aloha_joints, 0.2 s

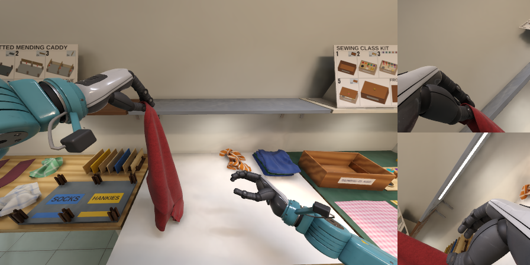R joints 19 58 -34 124 -10 2 155, 456 -117 1040, 8 99 8, 100 -8 -1, 38, tips 15 20 124, 21 73 125, 4 73 125. L joints 85 49 -39 137 41 -74 54, 491 128 1276, 70 -32 -64, -59 26 -77, 0, tips 16 -41 125, 22 -53 126, 3 -47 125. Torso joints 283. Base. Head 0 28. Camera 169 0 1367, 89 0 -46, 0 -100 0
[1.490, 0.849, -0.677, 2.392, 0.724, -1.292, 0.944, 0.00, 0.016, -0.041, 0.125, 0.022, -0.053, 0.126, 0.003, -0.047, 0.125, 0.334, 1.007, -0.589, 2.172, -0.167, 0.042, 2.714, 0.39, 0.015, 0.020, 0.124, 0.021, 0.073, 0.125, 0.004, 0.073, 0.125, 0.283, 0.000, 0.000, 0.000, -0.001, 0.480]

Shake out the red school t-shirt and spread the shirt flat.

[1.491, 0.849, -0.677, 2.392, 0.725, -1.293, 0.944, 0.00, 0.019, -0.074, 0.109, 0.019, -0.030, 0.115, 0.005, -0.036, 0.119, 0.333, 1.006, -0.588, 2.171, -0.167, 0.042, 2.713, 0.40, 0.015, 0.020, 0.124, 0.021, 0.073, 0.125, 0.005, 0.073, 0.125, 0.283, 0.000, 0.000, 0.000, -0.001, 0.481]
